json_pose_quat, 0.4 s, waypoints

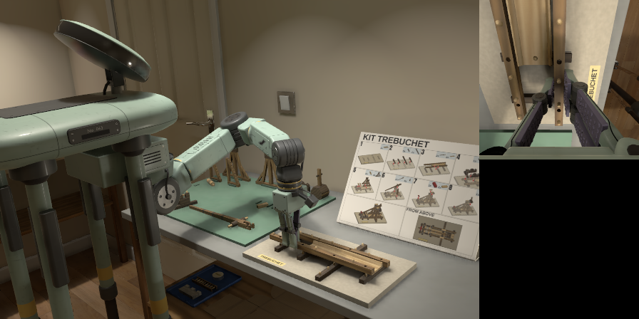R 427 -336 880, 0 0 -100, -100 0 0, 13. Base. Camera -460 -1110 1454, 65 71 -28, 71 -69 -8
{"arm": {"position": [0.427, -0.336, 0.880], "rotation": [0.001, -0.706, 0.708, 0.000], "gripper": 0.013}, "base": [0.000, 0.000, 0.000]}

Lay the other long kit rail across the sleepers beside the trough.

{"arm": {"position": [0.427, -0.337, 0.875], "rotation": [0.001, -0.709, 0.705, -0.001], "gripper": 0.000}, "base": [-0.001, 0.000, 0.000]}
